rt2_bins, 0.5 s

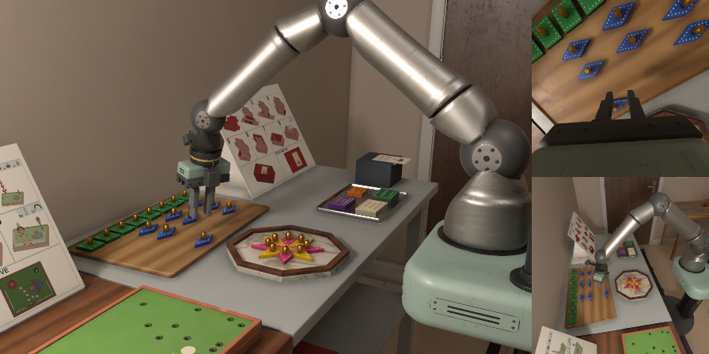R 649 26 66, 13 -3 -99, -41 -91 -3, 26. Camera -93 1085 526, 46 -84 -28, -88 -48 1

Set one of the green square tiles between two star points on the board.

0 222 137 128 122 119 180 195
